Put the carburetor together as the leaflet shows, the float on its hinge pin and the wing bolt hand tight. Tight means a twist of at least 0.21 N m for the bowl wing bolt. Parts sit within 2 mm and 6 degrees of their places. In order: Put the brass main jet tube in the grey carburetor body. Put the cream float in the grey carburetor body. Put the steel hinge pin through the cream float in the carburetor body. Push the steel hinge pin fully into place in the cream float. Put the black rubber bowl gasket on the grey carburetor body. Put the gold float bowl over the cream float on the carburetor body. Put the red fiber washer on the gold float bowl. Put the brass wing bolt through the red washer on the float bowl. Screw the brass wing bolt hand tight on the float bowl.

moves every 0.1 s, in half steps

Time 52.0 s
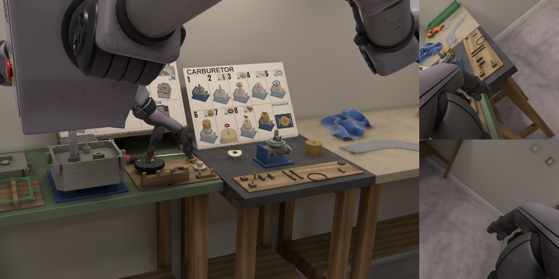C519 R592560416500600500592500540096t515488623i526605624m505606625r484606622l460602603e519486345 L474619563500600500408500460096t515512623i526395624m505394625r484394622l460398603e371558564

hold
B500499502
B501498506
B503496512
B505493519
B507491527
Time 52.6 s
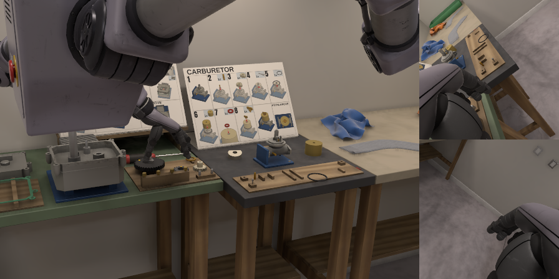C519 R595560420500600500590500543096t515488623i526605624m505606625r484606622l460602603e524486346 L472619563500600500410500457096t515512623i526395624m505394625r484394622l460398603e369558560

B508489533
B509487539
B510485544
B512483550
B514481555
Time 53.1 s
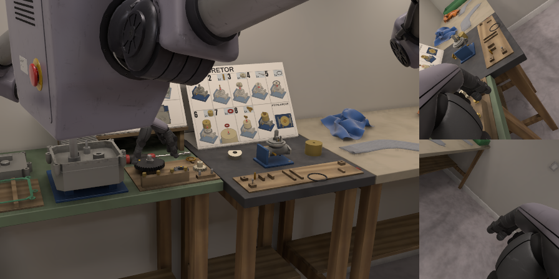C519 R606560438500600500583500556096t515488623i526605624m505606625r484606622l460602603e547486355 L464619562500600500417500444096t515512623i526395624m505394625r484394622l460398603e362558544

B515480560
B516478566
B517477569
B519475574
B520474577
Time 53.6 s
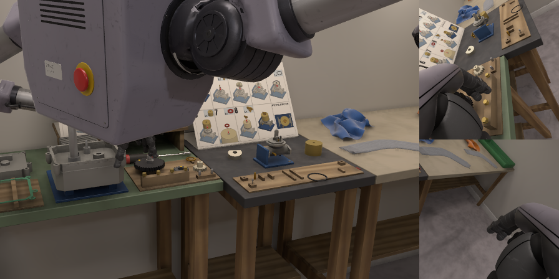C519 R618560471500600500568500574096t515488623i526605624m505606625r484606622l460602603e580485377 L451619558500600500432500426096t515512623i526395624m505394625r484394622l460398603e356558517

B521473580
B521472584
B522472587
B522472588
B523471589
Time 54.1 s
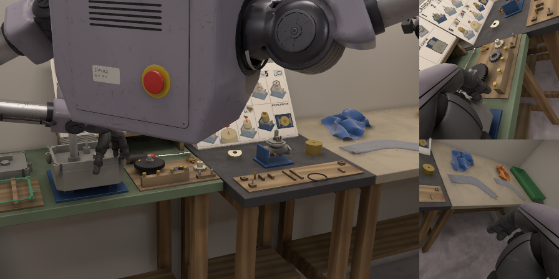C519 R622560515500600499543500590096t515488623i526605624m505606625r484606622l460602603e614485414 L436619549500600500457500409096t515512623i526395624m505394625r484394622l460398603e358558481

B523470589
B523470591
B522471588
B523471589
B523471588
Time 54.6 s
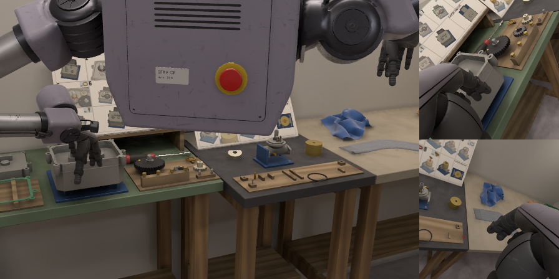C519 R611560562500600499512501599096t515488623i526605624m505606625r484606622l460602603e636485464 L425619534500600500489500401096t515512623i526395624m505394625r484394622l460398603e372558445

B522472585
B521473582
B520473581
B519474578
B519475575
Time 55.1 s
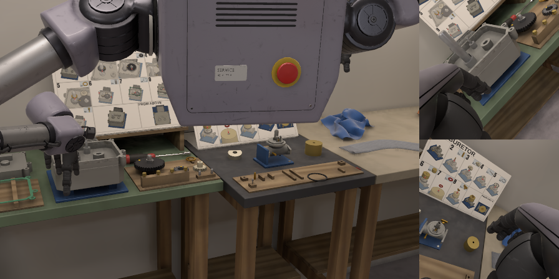C519 R589560600500600500482500598096t515488623i526605624m505606625r484606622l460602603e641485513 L419619518500600500519500402096t515512623i526395624m505394625r484394622l460398603e395558418

B518477570
B516478566
B515479562
B514480557
B513482552
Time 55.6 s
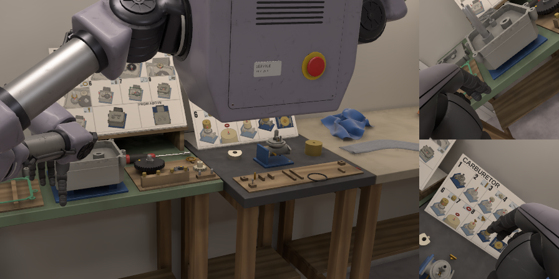C519 R564560624500600500459500591096t515488623i526605624m505606625r484606622l460602603e635485552 L417619505500600500541500409096t515512623i526395624m505394625r484394622l460398603e417558402

B511484547
B510486542
B509488535
B507490528
B505493521
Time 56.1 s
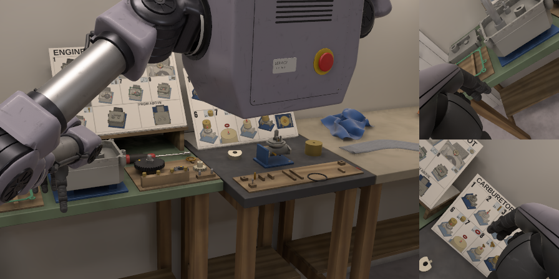C519 R546560635500600500447500585096t515488623i526605624m505606625r484606622l460602603e627485574 L418619497500600500553500415096t515512623i526395624m505394625r484394622l460398603e433558395

B503495515
B502497509
hold
hold
hold
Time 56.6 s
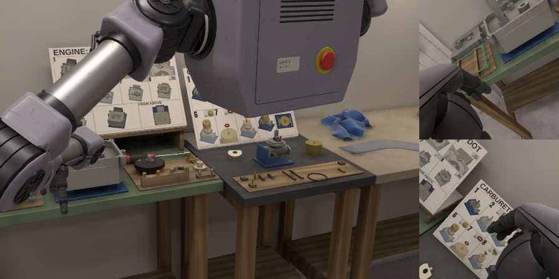C519 R542560637500600500444500583096t515488623i526605624m505606625r484606622l460602603e625486578 L418619495500600500556500417096t515512623i526395624m505394625r484394622l460398603e436558394

hold
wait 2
Rm500488501r501494501l500499500
Rm500457488r503467498l504482506
Rm500442464r505439474l510452499
Ri500499500m500459455r504447453l512440473
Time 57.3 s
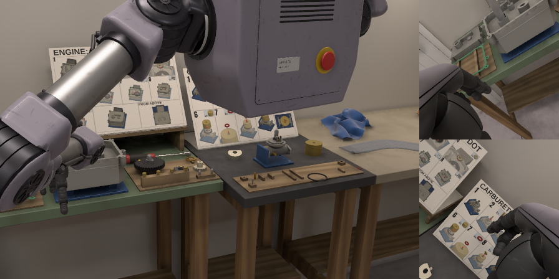C519 R542560637500600500444500583080t515488623i526605624m505561610r487567616l466578609e625486578 L418619495500600500556500417096t515512623i526395624m505394625r484394622l460398603e436558394

Rm500483467r501474452l507461454
Rr500495472l502487461
Ri500501500m500498493
Rr500500496l500500494
Rr500500498
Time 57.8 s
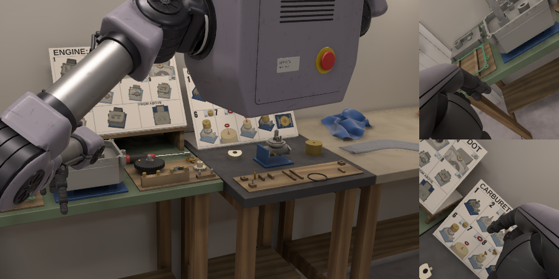C519 R542560637500600500444500583072t515488623i526606624m505543575r489540567l473538560e625486578 L418619495500600500556500417096t515512623i526395624m505394625r484394622l460398603e436558394

R500502500
R502506500500498500500
R504512498
R506518497500496502500
R505522495502494502500
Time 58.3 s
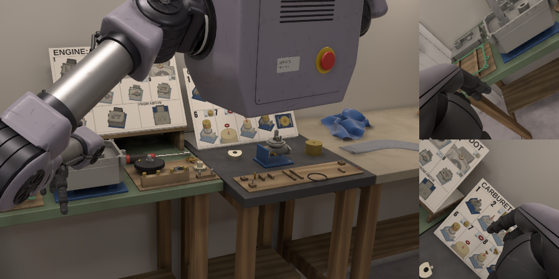C519 R543562637500600500443500582071t515488623i526605625m505543574r489540566l473538559e627490579 L418619495500600500556500417096t515512623i526395624m505394625r484394622l460398603e436558394

R507528495502492502500
R507532493502492502500
R507536491502492502500
R507540489504492503500
R507544489504492503500
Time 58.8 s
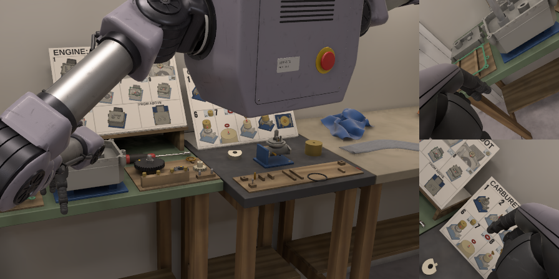C519 R545571635498600503437496578071t515488623i526605625m505543574r489540566l473538559e634507578 L418619495500600500556500417096t515512623i526395624m505394625r484394622l460398603e436558394

R504546487504492503500
R504548483506492503500
R502550482506492503500
R499552478507494505500e510624465
R499552478509496505500e502634455
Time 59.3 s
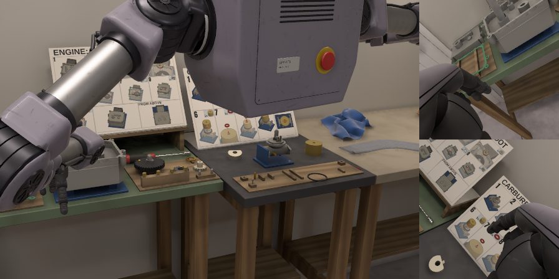C519 R545583631494600508432490573071t515488623i526605625m505543574r489540566l473538559e639534573 L418619496500600500556500417096t515512623i526395624m505394625r484394622l460398603e436558394

R497552474509496505500e494638450
R496550472508498503500
R496548472506500503500
R494548467506502501500
R492544467506502501500
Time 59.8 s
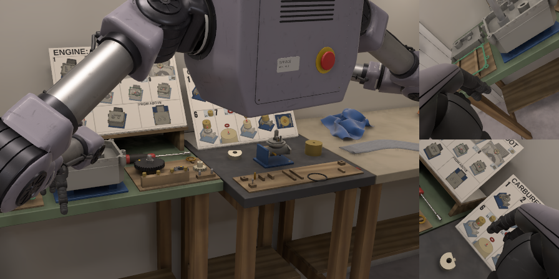C519 R544596624491599514432483571071t515488623i526605625m505543574r489540566l473538559e635566558 L418619495500600500556500417096t515512623i526395624m505394625r484394622l460398603e437559394

R490542465506504501500
R492540465504506499500
R491538463502508500500
R491534463502508500500
R491530463500508498500
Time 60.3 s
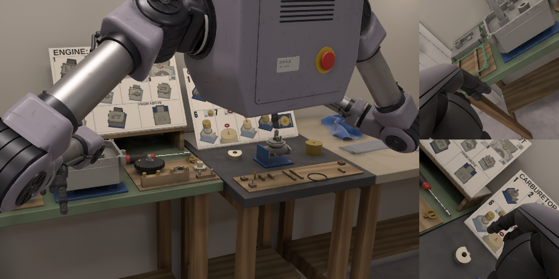C519 R542606615491598518436480574071t515488623i526605625m505543574r489540566l473538559e619591537 L418619495500600500556500417096t515512623i526395624m505394625r484394622l460398603e437559394

R491528461498508498500
R491526461498508496500
R493524463498508496500
R491520463496508497500
R494518465494506497500
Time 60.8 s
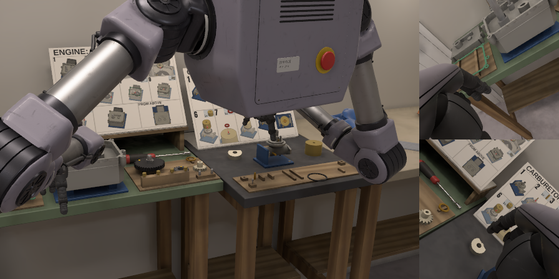C519 R540613605494598517441483579071t515488623i526605625m505543574r489540566l473538559e599603518 L418619495500600500556500417096t515512623i526395624m505394625r484394622l460398603e437559394

R494516467494506497500
R494512470494506497500
R495510474494506499500
R495508478496504499500
R498506482496502499500
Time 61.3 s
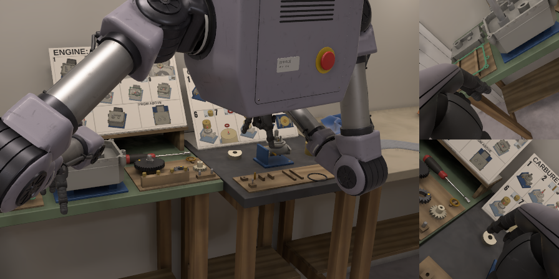C519 R538616598497599512445488583071t515488623i526605625m505543574r489540566l473538559e586605507 L418619495500600500556500417096t515512623i526395624m505394625r484394622l460398603e437559394

R496504486498502498500
R499502494498502498500
R498502496
hold
hold
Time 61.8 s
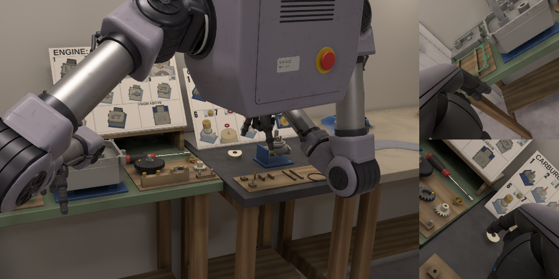C519 R538616596498599510446490583071t515488623i526605625m505543574r489540566l473538559e581605504 L418619495500600500556500417096t515512623i526395624m505394625r484394622l460398603e437559394

R500508500t500501500i500499500
R500516500t500504501i500496501
R502522500t500507501i499493501
R500522500t500509501i499491501
R500522500t500510500i499490500
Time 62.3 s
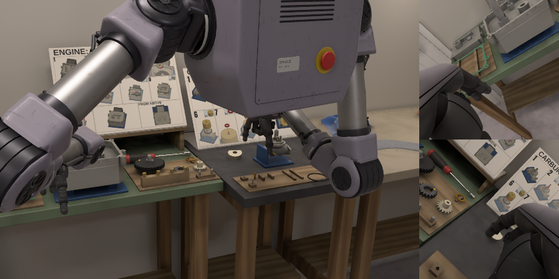C519 R538620596498599510446490583060t515495624i525597626m505543574r489540566l473538559e583605503 L418619495500600500556500417096t515512623i526395624m505394625r484394622l460398603e437559394

R500522498t500510500i499490500
R500522498t500510500i499490500
R500520500t500511500i499490500
R500520500t500511500i499490500
R502520500t500511500i499490500
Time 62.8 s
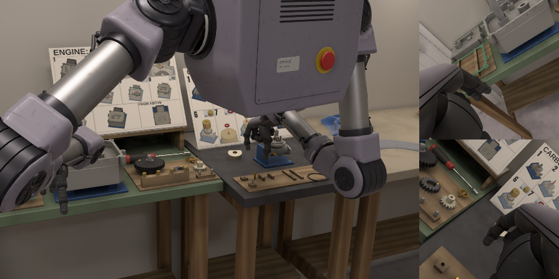C519 R538626596498599510446490583035t515512624i523580626m505543574r489540566l473538559e584604501 L418619495500600500556500417096t515512623i526395624m505394625r484394622l460398603e437559394

R500520500t500509500i499490500
R500522500t500508500i499489500
R500522500t500508500i499489500
R500522500t500509500i500494500
R500520500t500503500i500497499
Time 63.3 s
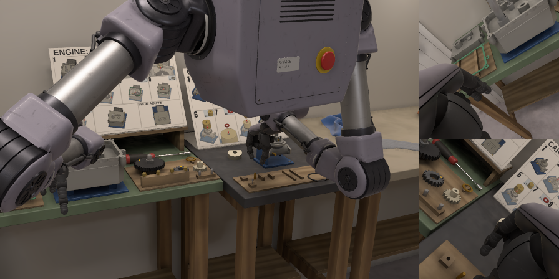C519 R538631596498599510446490583013t515526624i522564626m505543574r489540566l473538559e585603500 L418619495500600500556500417096t515512623i526395624m505394625r484394622l460398603e437559394

R500518500t500508498i499488497m500500499r500500499l500500499
R500512500t499500500i500498500m500501500r500499500l500500501
Rt500503501r500500501l500500501
Rt501508498i500494498m500500499r500500499l500500499
Rt502522492i498480491m500500497r500500497l500500497
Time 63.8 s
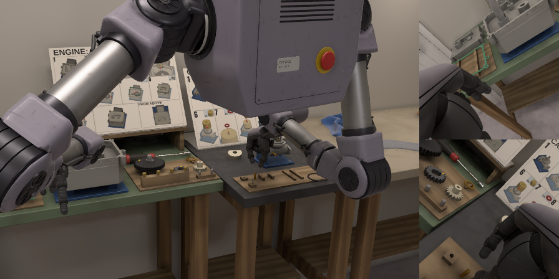C519 R538634596498599510446490583004t515532624i521559625m505544574r489540566l473538559e585603499 L418619495500600500556500417096t515512623i526395624m505394625r484394622l460398603e437559394

R500502500t500499500i500503501m500500501r500500501l500499500
R498516498m500500502r500500502l500500501
R496530497
R495534495
R498530496502500502500
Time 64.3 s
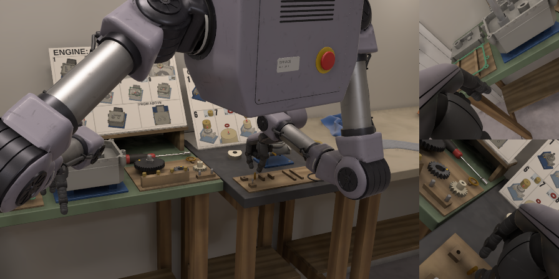C519 R537639595498599510446490583006t515532624i522561626m505544575r489540566l473538559e584603497 L418619495500600500556500417096t515512623i526395624m505394625r484394622l460398603e437559394

R500524500
R500520500
R498512500
hold
R500500500
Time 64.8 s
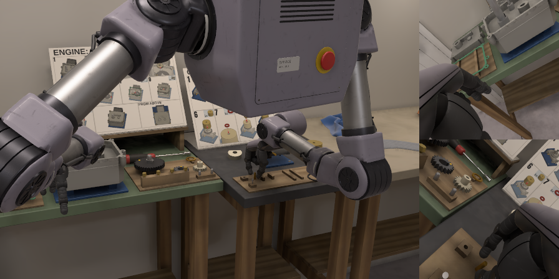C519 R537643595497599511446489583006t515531624i522561626m505544575r489540566l473538559e585603497 L418619495500600500556500417096t515512623i526395624m505394625r484394622l460398603e437559394

Rt500501500i500498500
Rt500501500
Rt500503500i500496499m500500498r500500498l500500499
Rt500501500i500498500m500500499r500500499l500500501
Ri500499500l500500501
Rt500502499i500497499m500500499r500500499l500500499
Rt500500501i500498500m500500501r500500501l500500499
Rt500503500l500500501
Rt500499500i500501500l500500501
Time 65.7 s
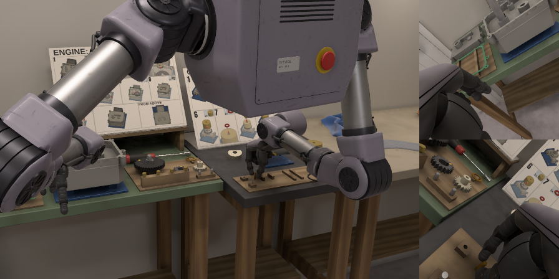C519 R537643595497599511446489583000t515535624i521556626m505544574r489540566l473538560e585603496 L418619495500600500556500417096t515512623i526395624m505394625r484394622l460398603e437559394

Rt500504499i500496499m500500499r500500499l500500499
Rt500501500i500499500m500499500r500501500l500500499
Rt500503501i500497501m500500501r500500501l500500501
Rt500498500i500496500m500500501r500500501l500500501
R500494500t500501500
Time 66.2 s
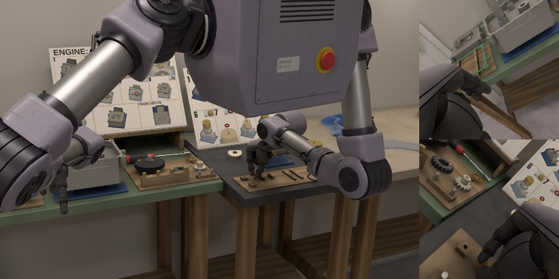C519 R537643595497599511446489583000t515535624i521553626m505543575r489540566l473538560e585603497 L418619495500600500556500417096t515512623i526395624m505394625r484394622l460398603e437559394

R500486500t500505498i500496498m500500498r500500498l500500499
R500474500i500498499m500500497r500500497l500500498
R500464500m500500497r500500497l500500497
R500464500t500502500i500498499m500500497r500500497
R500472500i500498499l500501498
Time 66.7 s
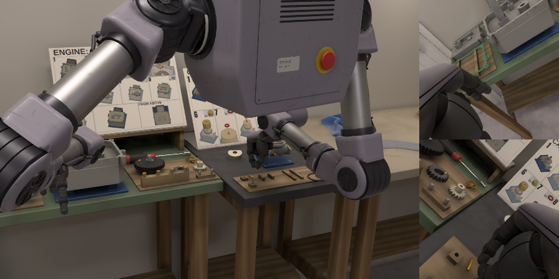C519 R537635595497599511446489583000t515539623i521551625m505544570r489540562l473538557e584603497 L418619495500600500556500417096t515512623i526395624m505394625r484394622l460398603e437559394

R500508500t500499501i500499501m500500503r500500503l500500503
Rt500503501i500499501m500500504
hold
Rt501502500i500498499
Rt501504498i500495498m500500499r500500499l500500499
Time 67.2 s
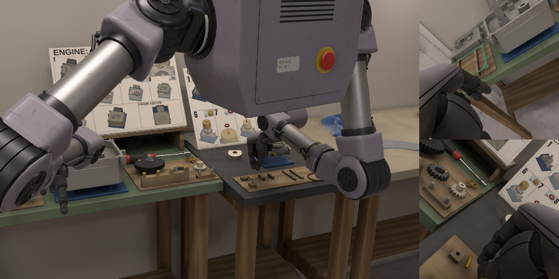C519 R537637595497599511446489583000t515540625i521551626m505544574r489540566l473538560e584603497 L418619495500600500556500417096t515512623i526395624m505394625r484394622l460398603e437559394

Rm500500497r500500498l500500498
Rr500500497l500500497
R501514492m500500497
R502528486r500501498l500501498
R502532486
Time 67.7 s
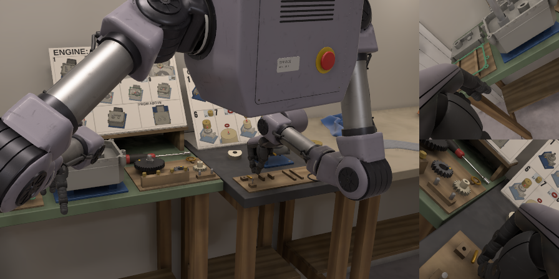C519 R537641593497599511446489583000t515540624i521550625m505544570r489541562l473538556e584602495 L418619495500600500556500417096t515512623i526395624m505394625r484394622l460398603e437559394

R501528492m500500499
R500520498
R498516500
R497510504
R495504509
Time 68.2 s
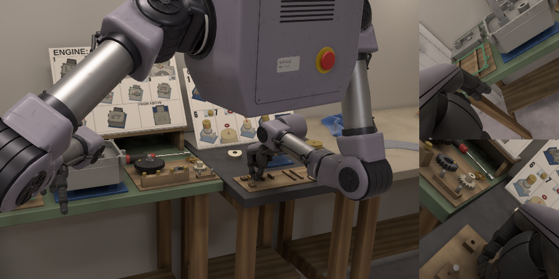C519 R537645593497599511446489583000t515540624i521550625m505544569r488541562l473539556e584602494 L418619495500600500556500417096t515512623i526395624m505394625r484394622l460398603e437559394

R495502509
R493502509
R497498506
R498492502
R500476500
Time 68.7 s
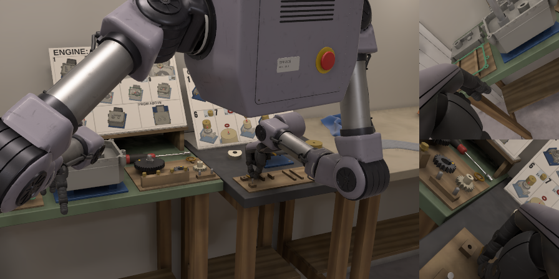C519 R536644594497599511446489583000t515540624i521550625m505544569r488541562l473539556e583603496 L418619495500600500556500417096t515512623i526395624m505394625r484394622l460398603e437559394

R500464500
R498460502
R498468502
R498478500
R500492500
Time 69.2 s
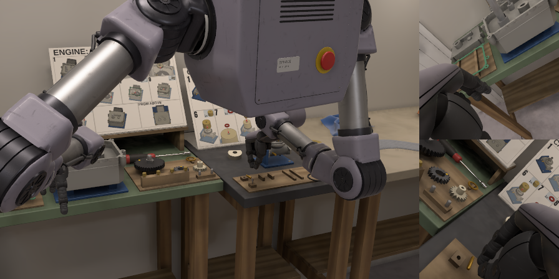C519 R536636595497599511446489583000t515540624i521550625m505544569r488541562l473539556e582603496 L418619495500600500556500417096t515512623i526395624m505394625r484394622l460398603e437559394

hold
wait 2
Rt500499501i500503501
Rt500483503i502519504m500500501
Rt500472503i504540503m500500503r500499502l500499501
Rt501457499i504541500m500500505r500499503l500499502
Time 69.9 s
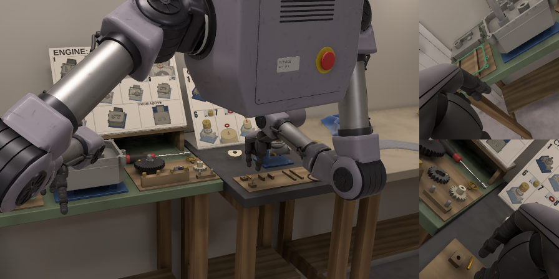C519 R536636595497599511446489583018t514525627i523571629m505544570r489541562l473538556e582603497 L418619495500600500556500417096t515512623i526395624m505394625r484394622l460398603e437559394

Rt501466497i503533495r500499504l500499503
Rt501477496i502518496l500500503
Rt500490497
hold
hold
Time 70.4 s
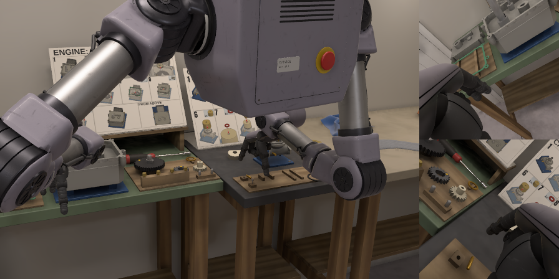C519 R536636595497599511446489583070t515489623i526603625m505544574r489540566l473538560e582603497 L418619495500600500556500417096t515512623i526395624m505394625r484394622l460398603e437559394

hold
hold
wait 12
R498500502500490500500t500509502i500496501
R497502504500478498500t500513502i500493501
R495502509498466496500t500514500i499491500
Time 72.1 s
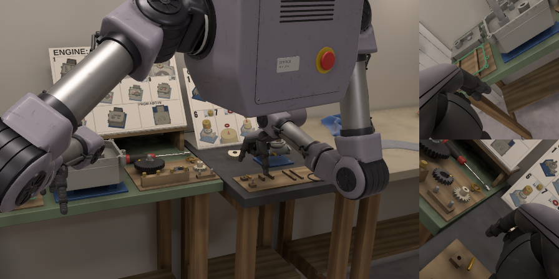C519 R535636595497599511440489579059t515496624i525597627m505544574r489540566l473538560e585603499 L418619495500600500556500417096t515512623i526395624m505394625r484394622l460398603e437559394

R491504511496458497500t500512495i500495499
R492502513496452497500t500510490i500497498
R491504511496450497500t500509487i500496496
R491504509496450497500t500509489i500493492
R489506509496450499500t500510494i500491489
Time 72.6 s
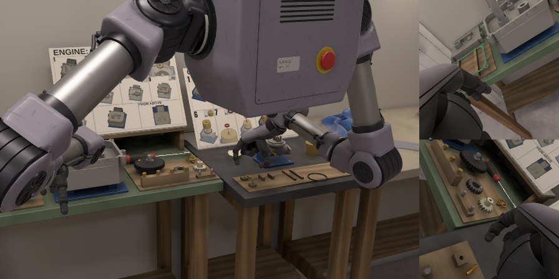C519 R533637598497600506413495548035t516514611i524586622m505544574r489540566l473538560e598603517 L418619495500600500556500417096t515512623i526395624m505394625r484394622l460398603e437559394

R491508509496450499500t500510497i500491487
R493510509496448497500t500510499i499491492
R495510509496450497500t500510499i499491496
R495510507496452497500t500507500i499490499
R495510505496456497500i499489500
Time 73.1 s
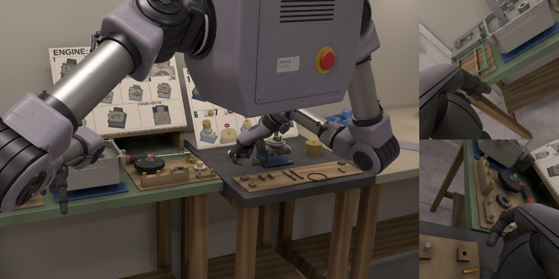C519 R532640599499600502400498506012t516530608i523570610m505544574r489540566l473538560e601601533 L418619495500600500556500417096t515512623i526395624m505394625r484394622l460398603e437559394

R495510505498462498500t500495500i500499499
R497506504498472498500t501502498i500493497m500500498r500500498l500500498
R498504502498482498500t500495500i500497500m500500501r500501500l500499500
R498502500498490500500t500500501m500500501r500500501
Rt499502501i500499502m500500501r500500501l500500501
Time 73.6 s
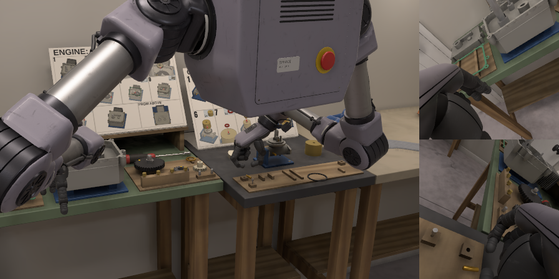C519 R531641600499600500401500483011t516527608i522563609m505544574r489540566l473537559e597601540 L418619495500600500556500417096t515512623i526395624m505394625r484394622l460398603e437559394

Rt501508497i500493497m500500498r500500499l500501499
Rt500500499i500499500m500500499r500500499l500501500
R500502500t500499500i500501500r500500501
R500516500500500498500t499499502i500503502m500500501r500500501
R500528500500498498500
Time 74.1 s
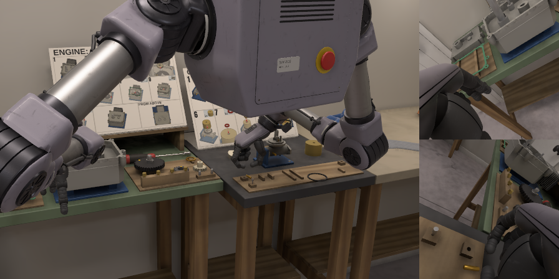C519 R531643600500600500401500483007t516531608i522561609m505544574r489540566l473538559e597602540 L418619495500600500556500417096t515512623i526395624m505394625r484394622l460398603e437559394

R500530498
R500526500
R500522500
R500518500
hold
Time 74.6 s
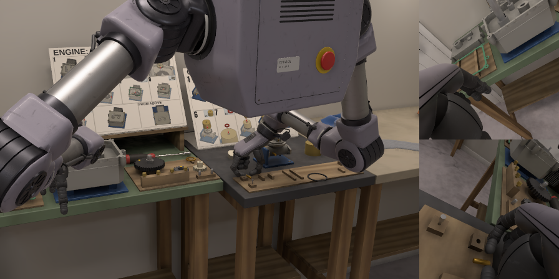C519 R531649600500600500402500482006t515531609i522561610m505544574r489540566l473538559e594603538 L418619495500600500556500417096t515512623i526395624m505394625r484394622l460398603e437559394

hold
R500504498t500502500i500498500
Rt500506500i499495500
hold
R502502500i499495500
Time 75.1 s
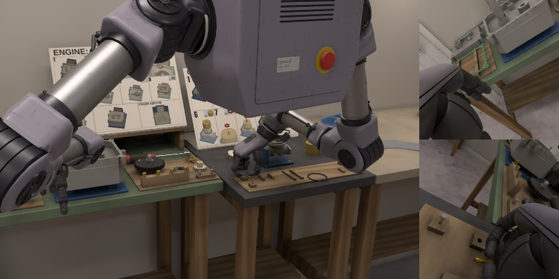C519 R531649600500600500402500482000t515537608i522557609m505544574r489540566l473538559e594603538 L418619495500600500556500417096t515512623i526395624m505394625r484394622l460398603e437559394

Rt500502500i499495500
Rt500502500i499495500
Rt500503500i500500501
R500496500t501500499i500499499r500500499
R500488500t501502498i500497497m500500498r500500497l500500498
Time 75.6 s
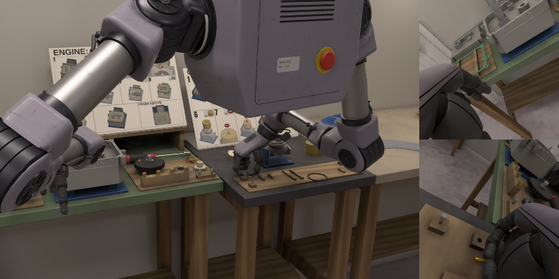C519 R531649600500600500402500482000t516538608i521554610m505544574r489540566l473538559e594603538 L418619495500600500556500417096t515512623i526395624m505394625r484394622l460398603e437559394

R500474500m500500497
R500464500t500504499i499495498m500500497r500500497l500500497
R500466500t500505499m500500497r500500497
R500472500t501506498i500494497m500500497r500500497l500500498
R500484500t501506497i499493496m500500497r500500497l500500498
